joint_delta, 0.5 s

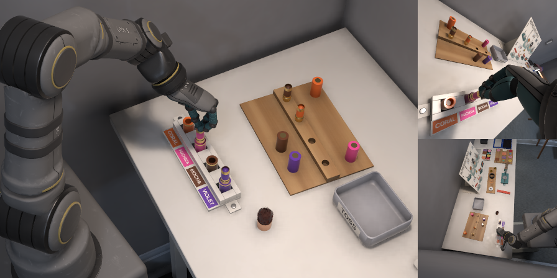R joints -32 11 -3 124 -47 54 119, 412 75 89, 0 0 -100, 52 -85 0, 0, tips 13 36 104, 20 42 105, 6 43 105. Torso joints 501. Base. Camera -61 -569 1107, 36 48 -80, 80 -60 1

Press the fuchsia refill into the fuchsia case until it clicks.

R499523499502489482521500t501510496i498494498m499495498 T499 B500500500
